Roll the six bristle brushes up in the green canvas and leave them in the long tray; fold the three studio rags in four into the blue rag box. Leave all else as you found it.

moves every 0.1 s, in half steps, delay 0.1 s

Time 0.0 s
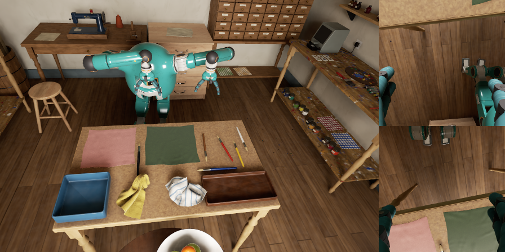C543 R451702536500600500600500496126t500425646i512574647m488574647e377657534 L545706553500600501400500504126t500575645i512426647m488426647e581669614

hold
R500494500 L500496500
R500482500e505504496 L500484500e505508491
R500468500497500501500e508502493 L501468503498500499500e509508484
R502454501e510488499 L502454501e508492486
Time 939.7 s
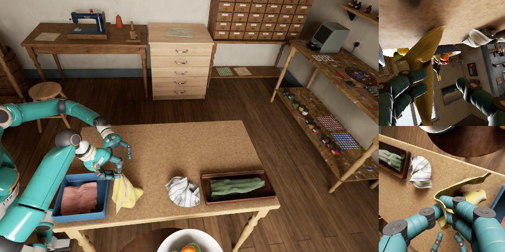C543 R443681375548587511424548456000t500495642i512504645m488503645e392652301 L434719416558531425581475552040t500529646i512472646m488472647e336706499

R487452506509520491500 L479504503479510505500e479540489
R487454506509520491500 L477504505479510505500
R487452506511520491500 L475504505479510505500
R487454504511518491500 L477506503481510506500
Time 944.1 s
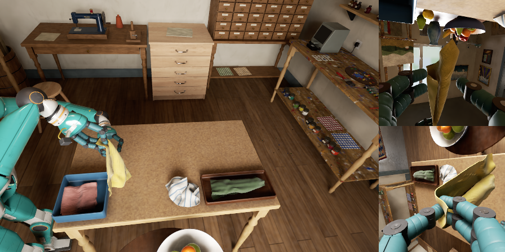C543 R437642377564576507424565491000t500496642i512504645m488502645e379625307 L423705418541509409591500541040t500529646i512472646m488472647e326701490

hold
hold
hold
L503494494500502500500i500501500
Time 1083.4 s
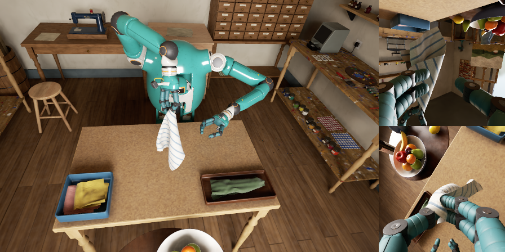C543 R490645424505590456432535564000t500495643i512506645m488507645e433589502 L533695445431510428572500431036t500527646i512475647m488474647e629678537

hold
hold
hold
hold
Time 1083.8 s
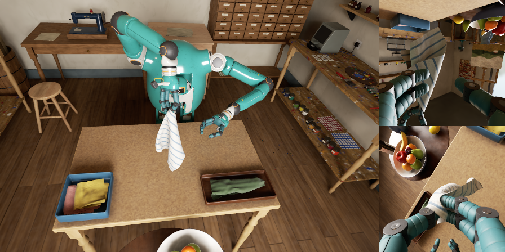C543 R490645424505590456432535564000t500495643i512506645m488507645e434589502 L533695445431510428572500431036t500527646i512475647m488474647e629678537

R500500500500502500500
R500500500500506498500 L496498500
R502500500500510496500 L492496500
R502500500500512494500 L490496499
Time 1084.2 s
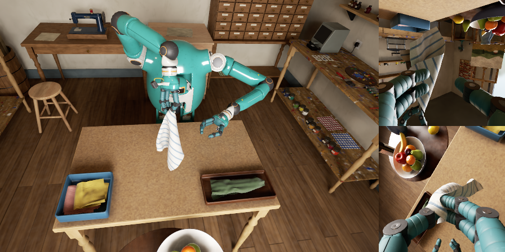C543 R490646424505590456434536566000t500495643i512506645m488507645e434589503 L533694445431510428572500431036t500527646i512475647m488474647e629678536

R502500498500514492500 L490496499
R500498498500516492500 L488494497
R500498498503520490500 L486494497
R502500498503520490500 L486494499
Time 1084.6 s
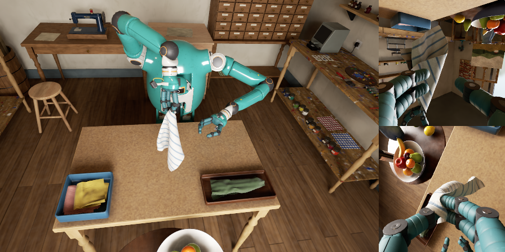C543 R490645424505590456446539575000t500495643i512506645m488507645e435589503 L530693445431510428572500431036t500527646i512475647m488474647e628677533

R502502498501520490500 L486494499
R502500500501522490500e498500498 L484494497
R500500500503522490500e495504490 L482492497
R500500498503522490500 L484494499
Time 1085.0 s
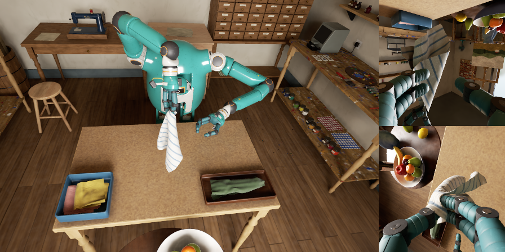C543 R491645424505590456460542582000t500495643i512506645m488507645e435589503 L527692444431510428572500431036t500527646i512475647m488474647e627677531

R502500498501522490500 L484492499
R502500500501522490500 L486494499
R502500500501520490500 L486494497
R502500498501518490500 L486494497
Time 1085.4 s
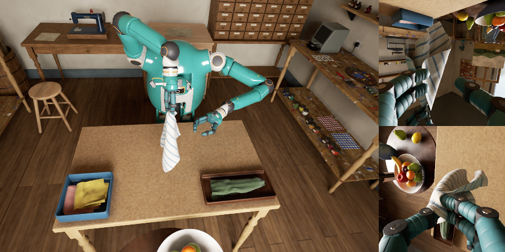C543 R491646423505590456477543587000t500495643i512506645m488507645e435589503 L524691444431510428572500431036t500527646i512475647m488474647e626676528

R502500498500518492500 L488494497
R500500498502516492500 L490496499
R502500500502514494500 L490496499
R500500500500512496500 L492496500
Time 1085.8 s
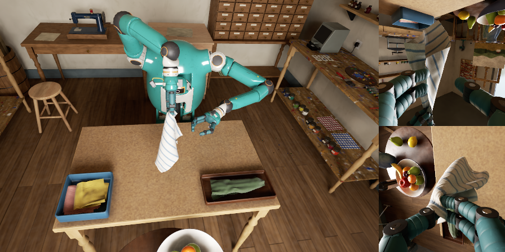C543 R491646423505590457492544590000t500495643i512506645m488507645e436589503 L521689444431510428572500431036t500527646i512475647m488474647e625676525

R500498500500508496500 L494498500
R500500500 L496498500
hold
hold
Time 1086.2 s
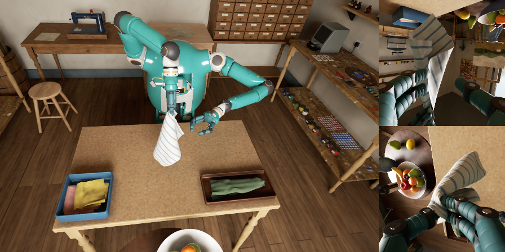C543 R491645423505590457497544590000t500495643i512506645m488507645e437589503 L520689444431510428572499431036t500527646i512475647m488474647e624676524

hold
hold
hold
hold
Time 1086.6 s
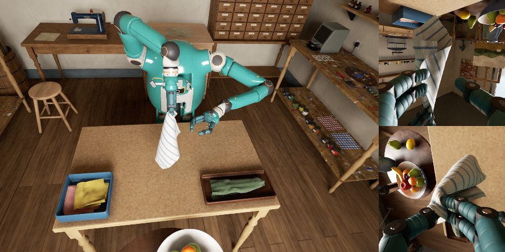C543 R491646423505590457496544590000t500495643i512506645m488507645e437589503 L520689444431510428572499431036t500527646i512475647m488474647e624676524

hold
hold
hold
hold
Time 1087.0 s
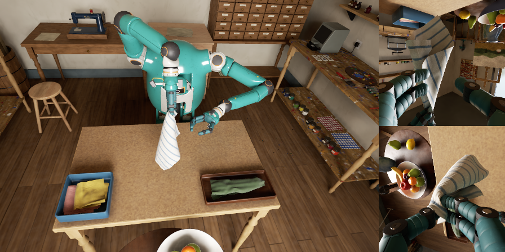C543 R491646423505590457496544590000t500495643i512506645m488507645e437589503 L520689444431510428572499431036t500527646i512475647m488474647e624676524

hold
hold
hold
hold
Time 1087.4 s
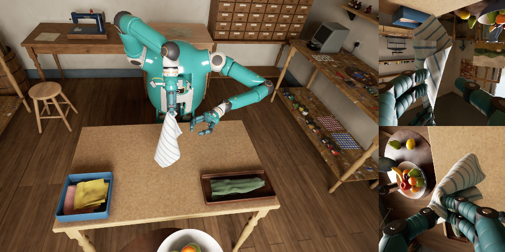C543 R491646423505590457496544590000t500495643i512506645m488507645e437589503 L520689443431510428572499431036t500527646i512475647m488474647e624676524

hold
hold
hold
hold
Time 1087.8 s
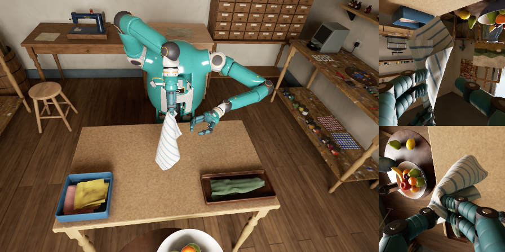C543 R491646423505590457496544590000t500495643i512506645m488507645e437589503 L520689444431510428572499431036t500527646i512475647m488474647e624676524

hold
hold
hold
hold
